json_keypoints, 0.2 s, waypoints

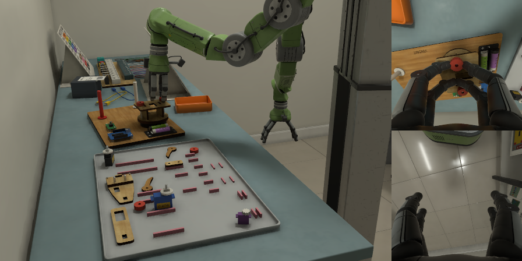R 70 -459 601, 0 0 -100, 99 13 0, 126, tips 18 -74 147, 18 74 147, -18 74 147, -18 -74 147. L 551 -39 926, 10 4 -99, -28 96 1, 18, tips 19 16 146, 18 -17 146, -18 -6 142, -18 6 142. Base. Camera 314 1283 1314, 8 -93 -36, -100 -7 -3
{"right": {"points": [70.5, -458.9, 720.6, -1.9, -468.2, 600.6, 142.9, -448.9, 600.7], "thumb": [18.4, -73.9, 146.7], "index": [18.4, 73.7, 146.7], "middle": [-18.4, 73.7, 146.7], "ring": [-18.4, -73.7, 146.7]}, "left": {"points": [539.2, -43.5, 1045.8, 545.3, -20.8, 926.6, 555.9, -57.0, 926.2], "thumb": [18.9, 16.3, 145.5], "index": [18.4, -17.4, 145.7], "middle": [-18.4, -6.2, 142.2], "ring": [-18.4, 5.7, 142.2]}, "base": [0.0, 0.0, 0.000]}

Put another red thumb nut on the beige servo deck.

{"right": {"points": [70.5, -458.6, 720.8, -1.9, -468.0, 600.8, 142.9, -448.8, 600.9], "thumb": [18.4, -73.8, 146.7], "index": [18.4, 73.6, 146.7], "middle": [-18.4, 73.6, 146.7], "ring": [-18.4, -73.6, 146.7]}, "left": {"points": [538.1, -46.6, 1045.0, 552.9, -37.0, 925.7, 547.5, -59.4, 925.5], "thumb": [18.8, 4.7, 140.8], "index": [18.4, 1.5, 137.9], "middle": [-18.4, 1.3, 138.4], "ring": [-18.4, -1.3, 138.7]}, "base": [-0.1, 0.0, 0.000]}
